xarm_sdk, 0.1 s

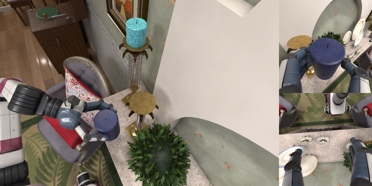R 444 -241 344, 0 0 -100, 0 100 0, 126, tips 0 -75 145, 23 74 147, 0 74 147, -23 74 147. L 496 160 381, 73 -56 -39, -60 -80 0, 67, tips 0 44 145, 23 -38 147, 0 -40 146, -23 -40 147. Camera 485 -30 847, 30 45 -84, 88 -48 5
right.set_servo_cartesian([443.8, -241.1, 344.2, -179.9, 0.0, -180.0])
right.set_gripper_position(850)
right.move_thumb(0.0, -75.3, 145.1)
right.move_index(23.0, 73.6, 146.7)
right.move_middle(0.0, 73.6, 146.7)
right.move_ring(-23.0, 73.6, 146.7)
left.set_servo_cartesian([495.8, 159.5, 381.1, -179.8, -67.1, -37.3])
left.set_gripper_position(449)
left.move_thumb(0.0, 44.3, 144.8)
left.move_index(23.0, -38.1, 146.5)
left.move_middle(0.0, -40.0, 146.5)
left.move_ring(-23.0, -40.4, 146.7)

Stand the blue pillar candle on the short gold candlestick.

right.set_servo_cartesian([443.4, -241.0, 344.5, -180.0, 0.0, -179.9])
left.set_servo_cartesian([520.9, 170.0, 426.2, -179.3, -67.5, -32.8])
left.set_gripper_position(348)
left.move_thumb(0.0, 17.6, 139.9)
left.move_index(23.0, -22.9, 144.4)
left.move_middle(0.0, -22.7, 144.4)
left.move_ring(-23.0, -24.3, 144.7)
